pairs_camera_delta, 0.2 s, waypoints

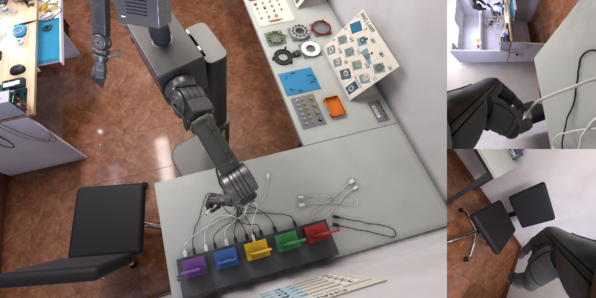R -616 -336 1293, -42 38 82, 9 92 -38, 15, tips 13 20 105, 13 59 105, 6 37 62, -8 34 55, -18 33 50. L -62 270 1143, -42 79 45, 83 54 -16, 3, tips 12 -28 104, 14 -48 105, 5 -38 53, -9 -36 47, -18 -35 43. Base. Camera 2103, -1 -38 -93

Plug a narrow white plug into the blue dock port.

R: thumb thumb_x=+0 thumb_y=+0 thumb_z=+0 index index_x=+0 index_y=+0 index_z=+0 middle middle_x=+0 middle_y=+0 middle_z=-1 ring ring_x=+0 ring_y=+0 ring_z=+0 little little_x=+0 little_y=+0 little_z=-1 | L: position x=+16 y=+27 z=-7 rotation rx=-1.1 ry=-5.2 rz=-16.2 grip=-3 thumb thumb_x=+2 thumb_y=-11 thumb_z=-4 index index_x=+1 index_y=+10 index_z=-3 middle middle_x=+0 middle_y=+1 middle_z=+0 ring ring_x=+0 ring_y=+0 ring_z=+0 little little_x=+0 little_y=+0 little_z=+0 | base forward=+0 left=+0 turn_left=+0.0
